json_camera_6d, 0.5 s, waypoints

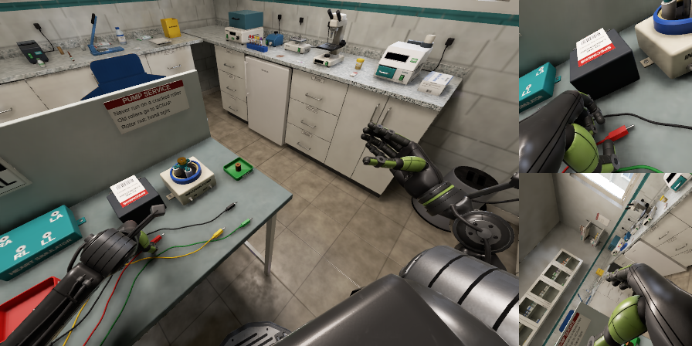R 232 -62 411, -91 -40 15, 39 -68 62, 96, tips 15 -12 123, 21 106 124, 4 106 125, -13 107 122, -28 104 102. L -317 199 568, 13 58 80, 77 45 -45, 14, tips 18 -26 106, 17 -68 108, 6 -43 74, -10 -40 66, -21 -39 60. Base. Camera 556, 0 -70 -71
{"right": {"position": [0.232, -0.062, 0.411], "rotation": [0.148, -0.622, -0.769, 0.394, -0.676, 0.622], "gripper": 0.096, "thumb": [0.015, -0.012, 0.123], "index": [0.021, 0.106, 0.124], "middle": [0.004, 0.106, 0.125], "ring": [-0.013, 0.107, 0.122], "little": [-0.028, 0.104, 0.102]}, "left": {"position": [-0.317, 0.199, 0.568], "rotation": [0.624, -0.675, 0.392, 0.770, 0.449, -0.452], "gripper": 0.014, "thumb": [0.018, -0.026, 0.106], "index": [0.017, -0.068, 0.108], "middle": [0.006, -0.043, 0.074], "ring": [-0.010, -0.040, 0.066], "little": [-0.021, -0.039, 0.060]}, "base": [0.000, 0.000, 0.000]}

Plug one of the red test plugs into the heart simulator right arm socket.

{"right": {"position": [0.233, -0.061, 0.410], "rotation": [0.148, -0.621, -0.769, 0.394, -0.677, 0.622], "gripper": 0.096, "thumb": [0.015, -0.012, 0.123], "index": [0.021, 0.106, 0.124], "middle": [0.004, 0.106, 0.125], "ring": [-0.013, 0.107, 0.122], "little": [-0.028, 0.104, 0.102]}, "left": {"position": [-0.309, 0.216, 0.587], "rotation": [0.613, -0.681, 0.400, 0.780, 0.441, -0.444], "gripper": 0.009, "thumb": [0.017, -0.031, 0.106], "index": [0.017, -0.063, 0.108], "middle": [0.006, -0.043, 0.075], "ring": [-0.010, -0.040, 0.066], "little": [-0.021, -0.039, 0.060]}, "base": [0.000, 0.000, 0.000]}
